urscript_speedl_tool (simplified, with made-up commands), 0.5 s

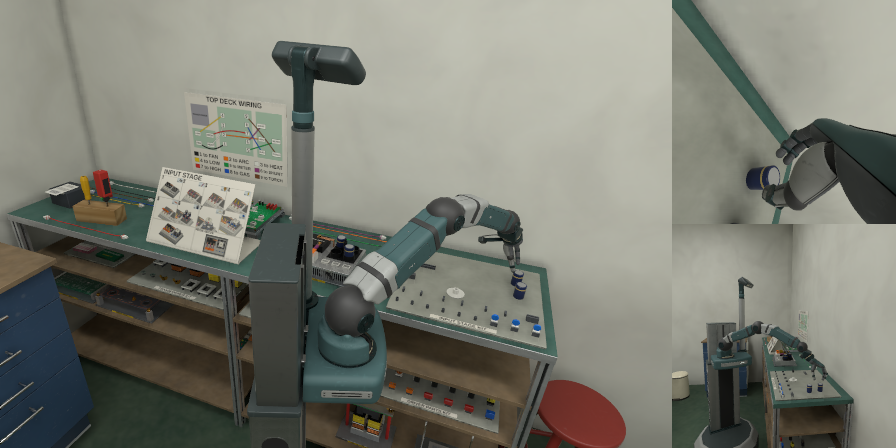R 651 777 1262, 28 95 -15, 46 0 89, 40, tips 15 19 125, 24 74 125, 7 75 126. Base. Camera 867, 2 45 89, 100 -4 0

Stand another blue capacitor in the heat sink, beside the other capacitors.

speedl(in_tool([-0.029, 0.009, 0.018, 0.02, -0.03, 0.00]), a=5)
rq_move(148)
set_thumb([0.000, 0.000, 0.000])
set_index([0.000, 0.000, 0.000])
set_middle([0.000, 0.000, 0.000])
set_base([0.000, 0.000, 0.000])
